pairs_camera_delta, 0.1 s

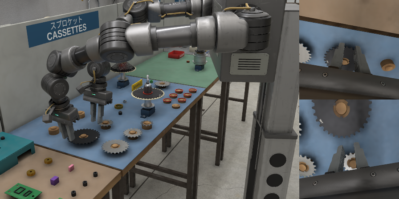R -212 80 1360, -8 97 24, -86 -19 47, 22. L -294 132 1230, 9 85 51, -86 -19 47, 22. Base. Camera 648, 0 -93 -38

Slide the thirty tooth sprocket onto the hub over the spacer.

R: position x=-3 y=+22 z=+6 rotation rx=-0.1 ry=+0.0 rz=+0.1 | L: position x=+1 y=+21 z=+10 rotation rx=-0.1 ry=+0.0 rz=+0.0 | base forward=+0 left=+0 turn_left=+0.0
